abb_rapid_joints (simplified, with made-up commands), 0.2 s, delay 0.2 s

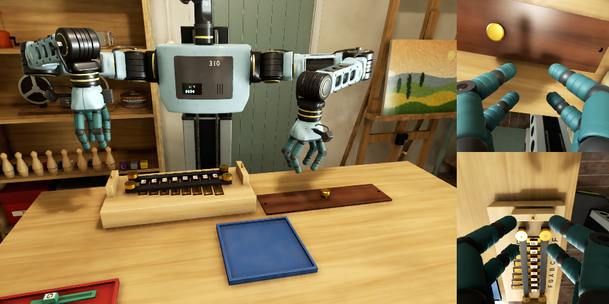R joints 103 62 -89 112 100 -99 -138, 433 -252 192, 0 0 -100, -99 -15 0, 33, tips 19 -25 131, 19 25 131, -19 25 131, -19 -24 131. L joints 107 75 -110 124 -87 85 -23, 389 283 98, -1 -2 -100, 32 -95 1, 33, tips 19 25 131, 19 -25 131, -19 -24 131, -19 24 131. Torso joints 636. Base. Camera 1083 46 442, -92 4 -40, 4 100 1
T_ROB_R: MoveAbsJ [102.8,62.2,-88.8,111.7,100.2,-99.3,-138.0], v10, fine, tool0;
T_ROB_R: g_MoveTo 33.3;
T_ROB_R: Set_thumb [18.7,-24.7,130.9];
T_ROB_R: Set_index [18.6,24.8,131.2];
T_ROB_R: Set_middle [-18.6,24.5,131.3];
T_ROB_R: Set_ring [-18.6,-24.0,130.7];
T_ROB_L: MoveAbsJ [107.5,74.9,-109.9,124.3,-87.2,84.5,-22.8], v10, fine, tool0;
T_ROB_L: g_MoveTo 33.4;
T_ROB_L: Set_thumb [18.6,24.7,131.2];
T_ROB_L: Set_index [18.6,-25.0,130.9];
T_ROB_L: Set_middle [-18.6,-24.2,131.1];
T_ROB_L: Set_ring [-18.6,24.4,131.0];
Set_torso [636.5];
Set_base [0.0,0.0,0.0];

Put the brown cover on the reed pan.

T_ROB_R: MoveAbsJ [102.8,62.1,-88.9,111.7,100.2,-99.4,-137.9], v10, fine, tool0;
T_ROB_R: g_MoveTo 33.0;
T_ROB_R: Set_thumb [18.0,-24.7,131.1];
T_ROB_R: Set_index [18.6,25.1,131.1];
T_ROB_R: Set_middle [-18.6,23.9,131.3];
T_ROB_R: Set_ring [-18.6,-24.2,130.4];
T_ROB_L: MoveAbsJ [105.3,81.2,-110.1,118.4,-90.3,84.6,-44.3], v150, fine, tool0;
T_ROB_L: Set_index [18.6,-24.6,130.8];
T_ROB_L: Set_middle [-18.6,-24.1,131.1];
T_ROB_L: Set_ring [-18.6,24.0,131.1];
